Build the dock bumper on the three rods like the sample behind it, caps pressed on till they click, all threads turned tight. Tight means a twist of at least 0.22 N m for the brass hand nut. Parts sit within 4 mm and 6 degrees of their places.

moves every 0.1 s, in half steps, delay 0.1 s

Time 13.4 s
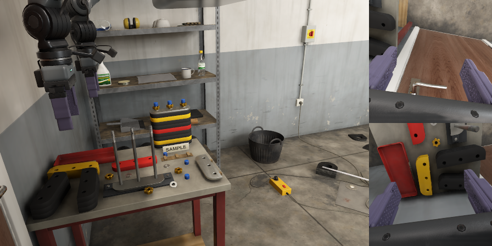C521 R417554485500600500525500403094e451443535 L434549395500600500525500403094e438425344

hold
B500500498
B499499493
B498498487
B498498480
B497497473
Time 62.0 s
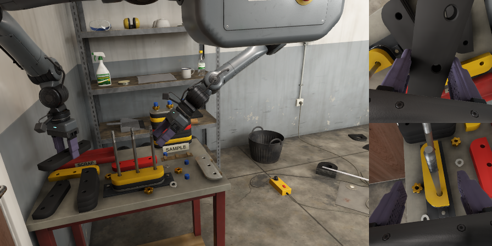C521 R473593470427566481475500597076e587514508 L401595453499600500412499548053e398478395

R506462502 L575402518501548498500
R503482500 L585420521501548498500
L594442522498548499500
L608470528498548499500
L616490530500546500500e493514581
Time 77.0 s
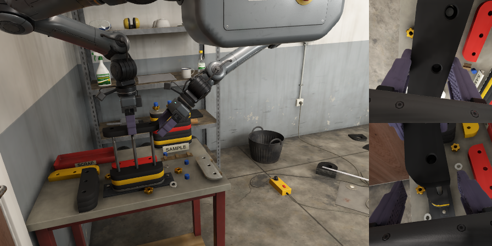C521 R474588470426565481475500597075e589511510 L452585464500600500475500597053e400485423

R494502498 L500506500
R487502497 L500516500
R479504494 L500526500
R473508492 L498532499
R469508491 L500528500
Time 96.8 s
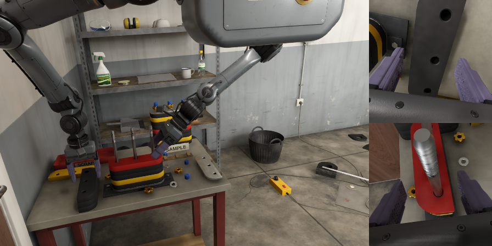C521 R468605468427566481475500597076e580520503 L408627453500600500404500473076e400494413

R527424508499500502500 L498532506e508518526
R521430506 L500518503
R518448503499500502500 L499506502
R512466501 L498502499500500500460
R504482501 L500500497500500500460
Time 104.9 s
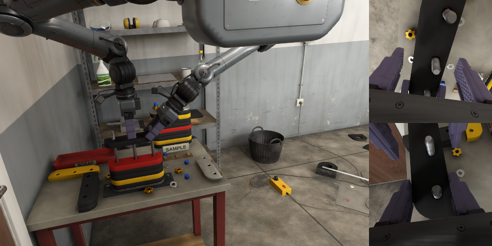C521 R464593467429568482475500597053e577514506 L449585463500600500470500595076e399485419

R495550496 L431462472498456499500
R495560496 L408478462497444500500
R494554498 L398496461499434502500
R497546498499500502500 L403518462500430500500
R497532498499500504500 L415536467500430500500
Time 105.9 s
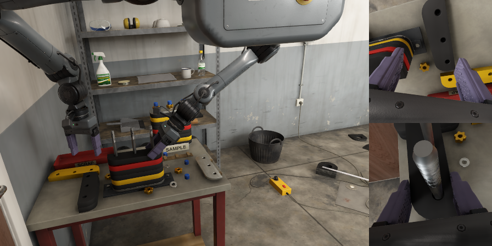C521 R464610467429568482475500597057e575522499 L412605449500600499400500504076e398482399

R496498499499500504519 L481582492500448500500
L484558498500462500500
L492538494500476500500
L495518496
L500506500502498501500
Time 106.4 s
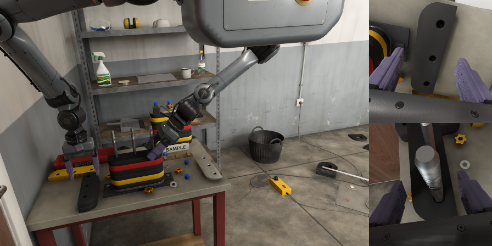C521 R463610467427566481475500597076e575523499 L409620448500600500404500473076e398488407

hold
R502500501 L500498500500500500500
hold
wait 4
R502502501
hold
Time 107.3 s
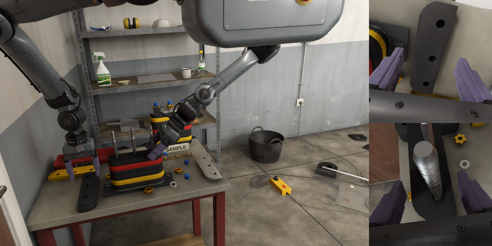C521 R464610467427566481475500597076e576523499 L409620448500600500404500472076e398488406

hold
hold
R503492500 L498514506
R509480502 L496530515500502500500
R519460508 L494546524
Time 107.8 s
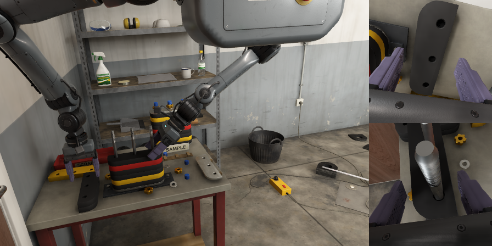C521 R465608467427566482475500597076e577522500 L409623449500600500404500473076e399490409

R528442509 L493558525500502500500
R531432509e535456540 L497556520
R531430509499500502500e535456537 L499546512
R525442507 L496532505
R518460503499498502500 L497520500500500500460
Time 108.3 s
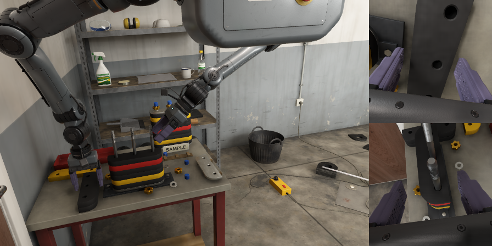C521 R473591470427566482475500597076e586511510 L408636454500600500403500474076e403500419

R507478501 L498506499500500500460
L500500500500500500460
L500500500
hold
L501500498500500500460
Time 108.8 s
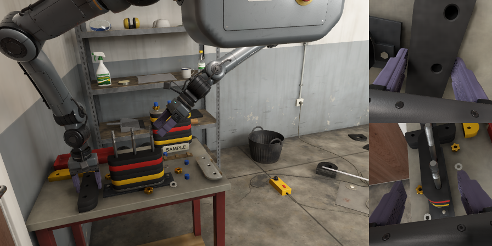C521 R474588470427565481475500597076e588510511 L408637454500600500403500474056e403501419

L501500498500500500490
L500500500500500500490
L500498500500500500490
L500492500500500500490
L500480500
L502458501
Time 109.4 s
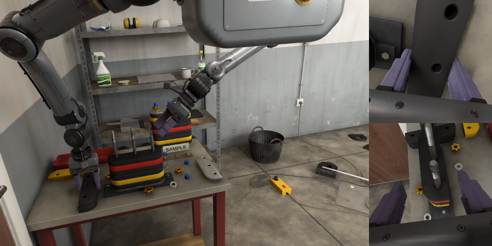C521 R474588470427565481475500597076e588510511 L408636454500600500403500474053e402500418

L503434502500502500500
L509408505500508500500e481440462
L514390505500516500500
L518378506500532500500
L520372503498548499500
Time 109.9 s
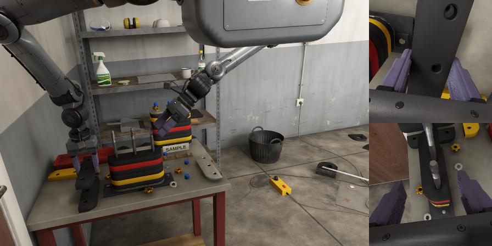C521 R474588470427565481475500597076e588510511 L410613455500600500401500483053e398485406

L521372506498562499500
L524378508500574500500
L540394511500578500500
L557418514500580500500
L581450520500580500500
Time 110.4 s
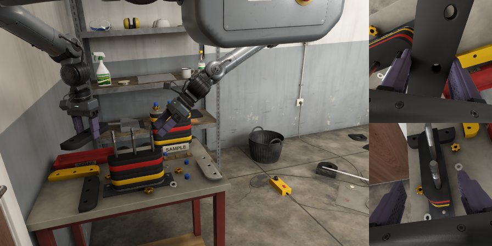C521 R474588470427565481475500597076e588510511 L419581456500600500412500547053e398477395

L600478524498580499500
L608500528498574499500e497514592
L603512527500566500500
L581516520500550500500
L559516513498536499500
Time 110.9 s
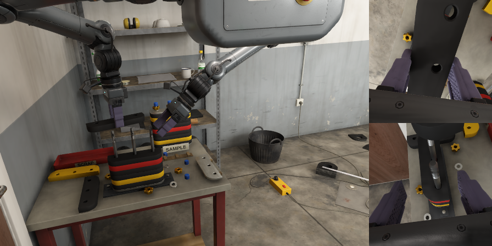C521 R474588470427565481475500597076e588510511 L446578463500600500463500593053e398481418

L532512507501520498500
L510508503
L501504498500502500500
hold
hold
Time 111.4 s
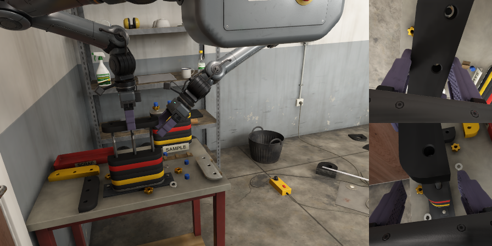C521 R474588470427565481475500597076e588510511 L452581464500600500476500597053e399483422

hold
hold
L500502503500498500500
L500504503
L500506500
L500508500
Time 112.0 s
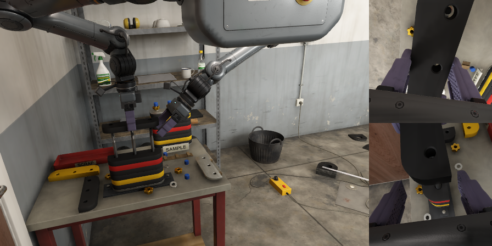C521 R474588470427565481475500597076e588510511 L452582464500600500475500597053e399483423

L500510500
L500510500
L500510500
L500510500
L500506500
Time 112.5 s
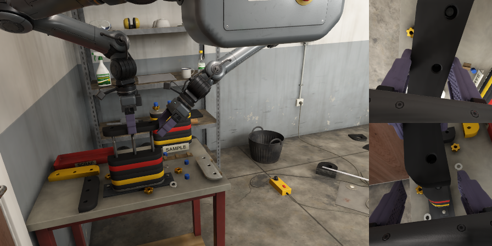C521 R474588470427565481475500597076e588510511 L452585464500600500475500597053e400485423

hold
hold
R496502499 L500506500
R488504496 L500516500
R479504494 L500526500
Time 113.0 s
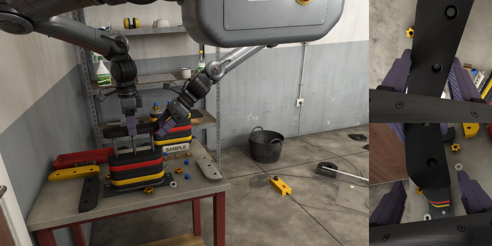C521 R473589469427565481475500597076e587510510 L452587464500600500475500597053e400486424

R471506492 L498532499
R469508491 L498526499
R472508491 L500518500
R478506493
R485504496 L500502500
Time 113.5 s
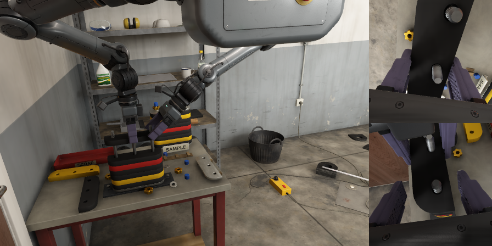C521 R465590467427565481475500597076e580512507 L452594464500600500475500597053e401488425

R493502499
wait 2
R500500500500500500460
R500500500500500500460
R500500500500500500460
hold
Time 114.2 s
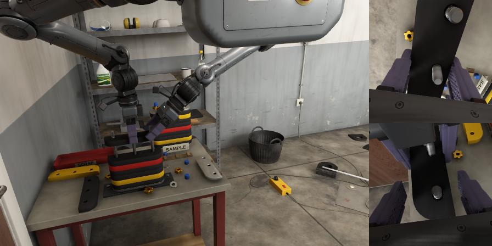C521 R464591467427565481475500597072e579513507 L452594464500600500475500597053e401489425

R500500500500500500460
R500500500500500500460
R501500498500500500490
R501500498500500500490
R501500498500500500490 L500500500500500500524
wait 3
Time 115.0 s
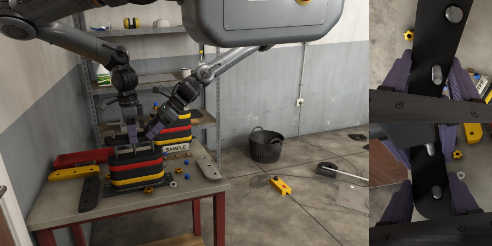C521 R464591467427565481475500597052e579513507 L452594464500600500475500597051e401489425

hold
R498498499
hold
hold
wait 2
R498498499500500500500 L498482499
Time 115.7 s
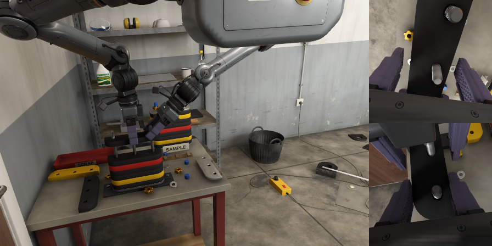C521 R464591467427566481475500597053e579513507 L452594464500600500475500597076e401489425

R498502499 L498462499
R497514498500500497500 L500438500e493470492
R498526499501500496500 L502416501500500500494e491462488
R498540499 L498406499e494464485
R498554499 L498412496e494468485
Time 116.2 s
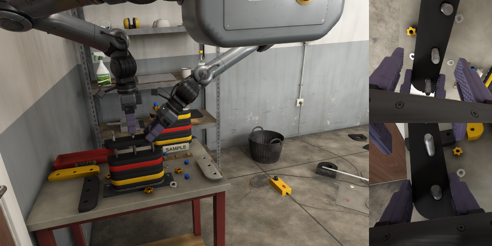C521 R464595467429568481475500597053e576515505 L452578464500600501475500597076e399481421

R498544499 L500432500e496474492
R498538499499500502500 L500454500e498478499
R498524499 L497478500e498486499
R498510499499500504523 L498494499
hold
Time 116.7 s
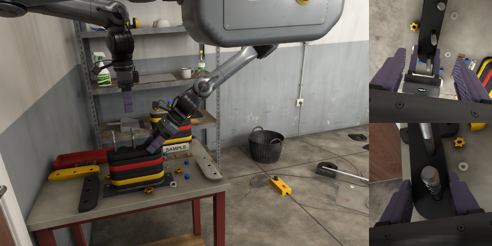C521 R464605467429567481475500597053e576519502 L452564464500600500475500597070e398476420

hold
hold
hold
hold
R502500501
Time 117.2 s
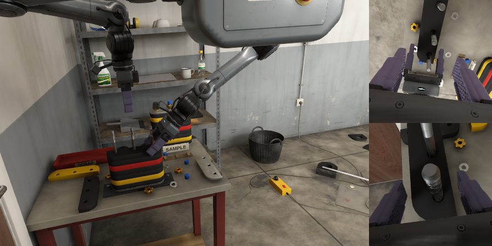C521 R464605467428566481475500597076e576520501 L452564464500600500475500597070e398476420

hold
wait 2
L500500500500502500500
L499502502498506499500
L496504505498512499500
L492506507498518499500
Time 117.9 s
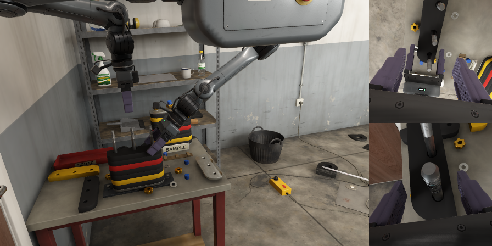C521 R464605467428566481475500597076e576520502 L452565464500600499478501598070e398476420

L491506508498524499500
L488508509497530498500e501492506
L487510510497536498500
L483510512497540498500
L482512514495546496500
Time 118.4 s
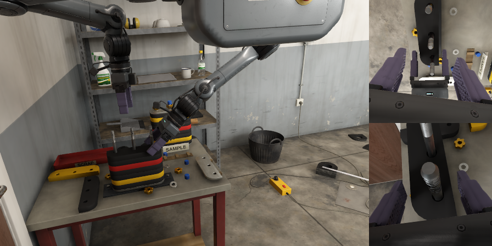C521 R464605467428566481475500597076e576520501 L449567467502600496506503600070e398475421

L481512515496548495500e501494508
L478512516499550494500e501490506
L475512516499552494500e501492506
L475512516499552494500e501498508
L472512516499554494500e501498508
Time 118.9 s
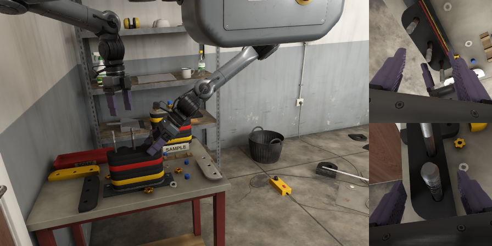C521 R464605467428566481475500597076e576520501 L443570471504600492552504586070e399474423

L473512515501552493500e500498503
L473510515501550493500e501496506
L473508515502548494500e499494504
L473508515502544494500e502496504
L476508512502538494500e498498503
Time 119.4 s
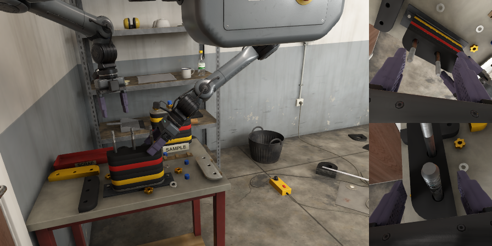C521 R464605467428566481475500597076e576520502 L435573476506599491586500552070e399473425

L480506510502534497500e500498503
L481504508502530497500e502496501
L485504506502522497500
L489502504501516498500
L493502502500510500500
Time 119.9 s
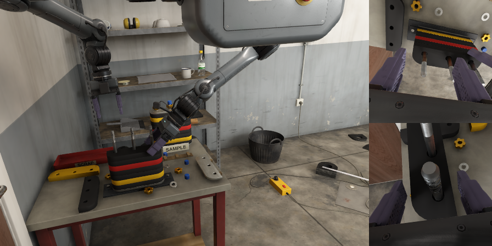C521 R464605467428566481475500597076e576520502 L430575478507599490596496526070e399472425

L498502503500504500500
hold
hold
hold
L500500500500502500500
L497500500500504500500
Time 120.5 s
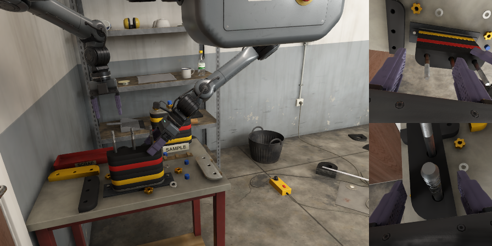C521 R464605467428566481475500597076e576520502 L429575478507599490597496522070e399472426

L493500502501510498500
L486502505502516497500
L481502508502522497500e499490502
L477502510502530497500
L473502512502536497500
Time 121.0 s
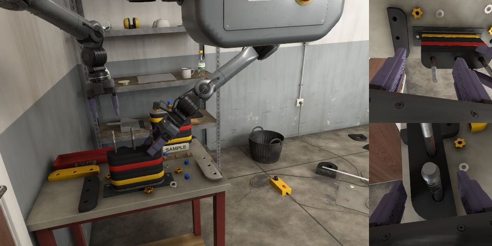C521 R464605467428566481475500597076e576520502 L425575480508599491600493504070e399471426

L469504511504540498500e501490506
L465502513505544496500e502486507
L459502514505546496500e500490503
L456502514507550498500e500492500
L453498514507552498500e502488504
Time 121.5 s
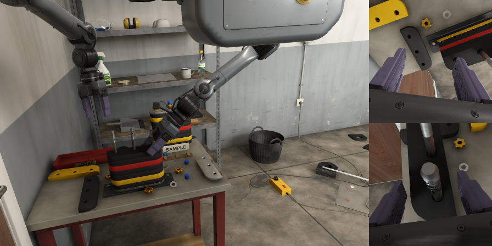C521 R464605467428566481475500597076e576520502 L415576484507599492592491462070e400469427

L448496515507554498500e504488508
L446496514507554501500e502488504
L447494512507554501500e502488504
L447492512507552501500e502488501
L449490511506550502500e502488501
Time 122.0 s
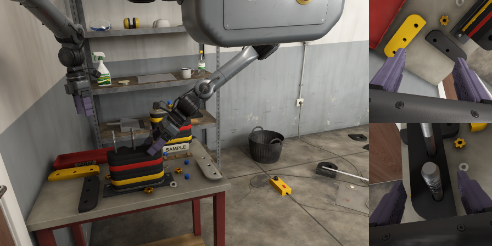C521 R464605467428566481475500597076e576520501 L400575488505600496561494421070e400465428

L451490510506546502500e502492504
L455490508503542502500e502490504
L459490507503538502500e502492504
L465490506503532502500e502490501
L471492505503526502500
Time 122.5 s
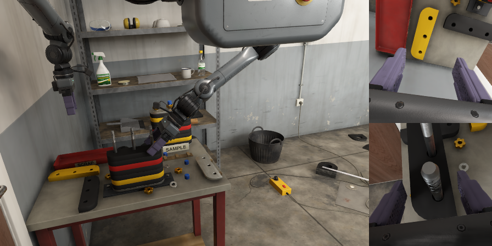C521 R464605467428566481475500597076e576520502 L389572490501600499527498404070e401462429

L479494504503520502500
L486496502502512501500
hold
L499500502500502500500
L500500500
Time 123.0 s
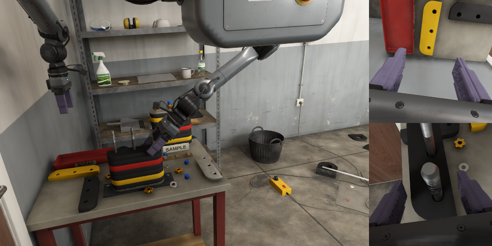C521 R464605467428566481475500597076e576520502 L385571491500600500516500401070e401462429

hold
hold
L500520500
L502546501e498530506
L503580500e497558513
L501608498e504576524
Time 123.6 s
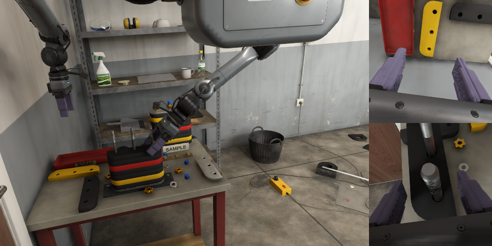C521 R464605467428566481475500597076e576520502 L385578491501600500516500401070e401469432

L500626500
L500632500502500501500
L500628500
L500620500
L500590500
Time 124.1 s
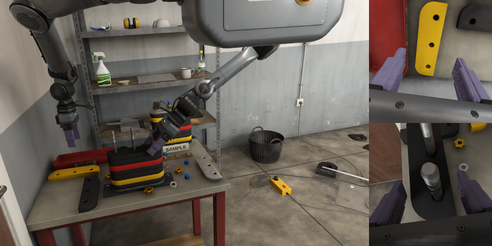C521 R464605467428566481475500597076e576520502 L385612490500600499516499401070e408491444

L500558500
L499526502
L499508502
hold
hold
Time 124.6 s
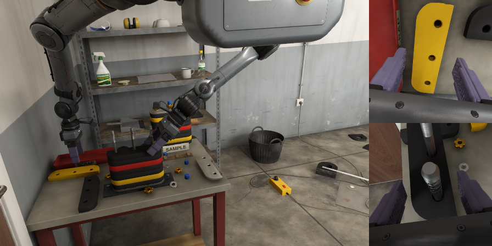C521 R464605467428566481475500597076e576520502 L385623490500600500516500401070e411497446

R504494501
R510484503
R521476509501502498500
R535470514501506496500
R556466523502510491500
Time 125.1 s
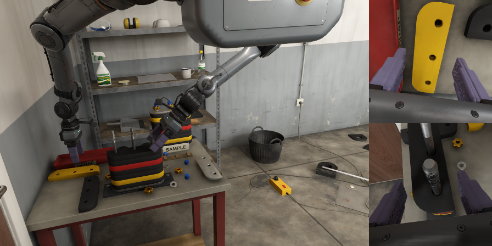C521 R469600469428567483477500597076e581516505 L385623490500600500516500401070e411497446

R577468532503514487500
R595472541502518484500 L502500501
R608478543503520480500
R613480547503522477500e573452526
R613480547500522477500e574450522
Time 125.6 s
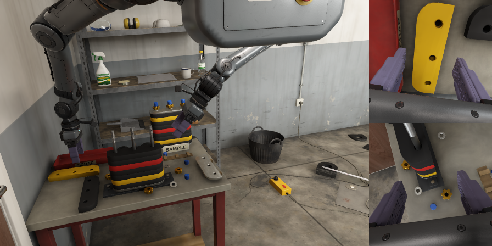C521 R495592480439579497494500600076e601505514 L385623491500600500516500401070e411497446

R616480547500522477500e572452515
R618482546500522477500e571452510
R617480548498524476500
R617480548496524476500
R618480546496522476500
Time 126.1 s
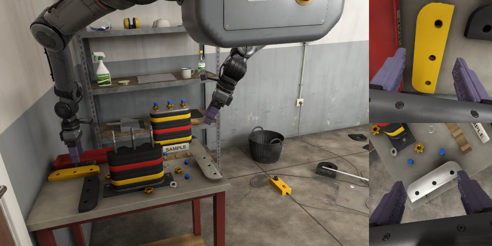C521 R528586492457590507516500599076e622492516 L385623491500600500516500401070e411497446

R620480545496522476500e566448490
R618480546494524478500e565446485
R618480546493524477500
R620480545491524475500
R621480543490524477500
